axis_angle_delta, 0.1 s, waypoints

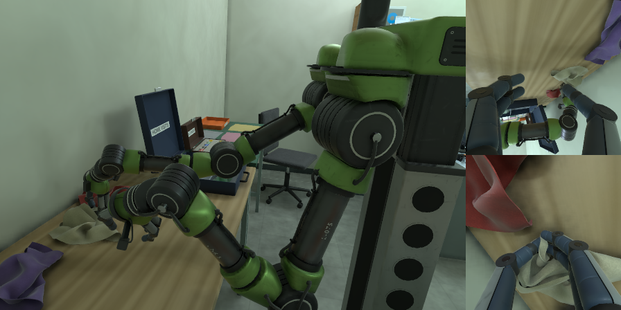R 805 -21 841, 15 -5 -99, -95 28 -16, 0, tips 0 -5 146, 12 4 147, -12 5 147. L 532 234 975, 36 -50 -79, 93 26 26, 59, tips 0 39 146, 12 -38 147, -12 -38 147. Base. Camera 209 767 1356, 16 -94 -31, -98 -18 5

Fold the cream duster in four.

right position: 0.0 0.0 0.0; rotation: 0.52 -0.72 0.47 0.5; thumb: 0.0 3.1 -2.1; index: 0.0 -2.6 -1.5; middle: 0.0 -2.6 -1.5
left position: 0.0 0.0 0.0; gripper: 6.0; thumb: 0.0 0.0 0.0
base: 0.0 0.0 0.0
